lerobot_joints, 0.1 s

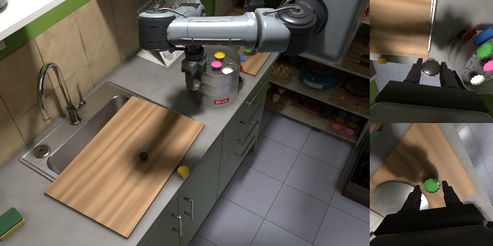R joints 76 57 -121 102 -49 -15 70, 368 -346 66, 0 0 -100, -88 47 0, 53. L joints 92 36 -115 119 -68 -10 -12, 376 163 206, 0 0 -100, -4 -100 0, 44. Torso joints 669. Base. Camera -164 1062 1138, 36 -56 -74, -85 -53 -1
{"right_j1.pos": 76.5, "right_j2.pos": 57.3, "right_j3.pos": -121.5, "right_j4.pos": 102.3, "right_j5.pos": -49.1, "right_j6.pos": -15.3, "right_j7.pos": 69.6, "right_grip.pos": 56, "left_j1.pos": 92.1, "left_j2.pos": 36.1, "left_j3.pos": -114.6, "left_j4.pos": 118.8, "left_j5.pos": -68.3, "left_j6.pos": -9.7, "left_j7.pos": -11.7, "left_grip.pos": 47, "t1.pos": 669.1, "forward.pos": 0.0, "left.pos": 0.0, "turn_left.pos": 0.0}

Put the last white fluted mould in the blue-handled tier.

{"right_j1.pos": 76.4, "right_j2.pos": 57.3, "right_j3.pos": -121.5, "right_j4.pos": 102.2, "right_j5.pos": -49.1, "right_j6.pos": -15.3, "right_j7.pos": 69.5, "right_grip.pos": 56, "left_j1.pos": 93.8, "left_j2.pos": 26.6, "left_j3.pos": -111.4, "left_j4.pos": 113.6, "left_j5.pos": -70.4, "left_j6.pos": -4.7, "left_j7.pos": -11.1, "left_grip.pos": 37, "t1.pos": 669.3, "forward.pos": -0.1, "left.pos": 0.0, "turn_left.pos": 0.0}
